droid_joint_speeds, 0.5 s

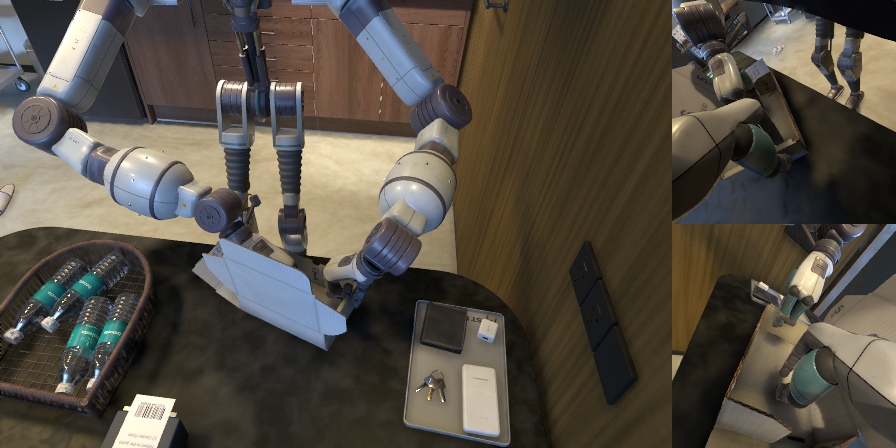R joints 66 24 -89 95 32 -36 31, 598 170 27, 9 14 -99, 55 82 17, 4, tips 21 41 153, 24 75 155, 9 54 92. L joints 47 43 -37 82 81 -90 -91, 624 328 52, 5 13 -99, 35 93 14, 0, tips 22 -50 152, 24 -78 153, 9 -55 88. Torso joints 537. Base. Camera 1261 335 910, -72 -5 -70, -7 100 0

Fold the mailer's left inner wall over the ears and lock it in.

[0.00, 0.00, 0.00, -0.01, 0.01, 0.00, 0.00, 0.86, 0.000, 0.000, 0.000, 0.000, 0.000, 0.000, 0.000, 0.000, 0.000, -0.01, -0.02, -0.01, -0.05, -0.02, 0.03, -0.04, 1.00, 0.000, -0.003, -0.002, 0.000, 0.003, -0.001, 0.000, -0.003, -0.014, -0.001, 0.000, 0.000, 0.000]
